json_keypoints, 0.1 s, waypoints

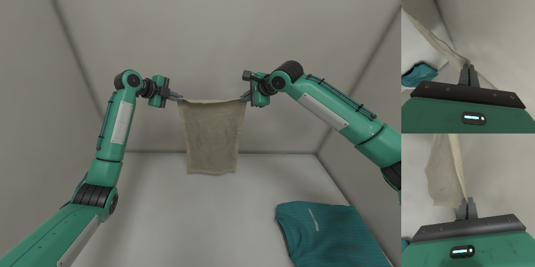R 777 -174 1346, 65 37 -67, 72 -1 69, 3. L 788 86 1343, 50 -70 -51, 58 -17 80, 3. Base. Head 0 38. Camera 144 -1 1664, 79 0 -62, 0 -100 0
{"right": {"points": [699.9, -218.0, 1426.1, 769.1, -173.7, 1337.9, 785.7, -173.9, 1353.8]}, "left": {"points": [728.9, 170.3, 1404.7, 794.9, 83.9, 1352.6, 781.8, 87.8, 1334.4]}, "base": [0.0, 0.0, 0.000], "head": [-0.001, 0.659]}

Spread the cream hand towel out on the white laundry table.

{"right": {"points": [690.6, -221.2, 1416.3, 761.8, -176.5, 1330.0, 776.1, -176.8, 1344.0]}, "left": {"points": [718.6, 172.6, 1398.0, 784.7, 88.9, 1342.2, 771.8, 91.1, 1327.1]}, "base": [-0.2, 0.0, 0.000], "head": [-0.001, 0.661]}
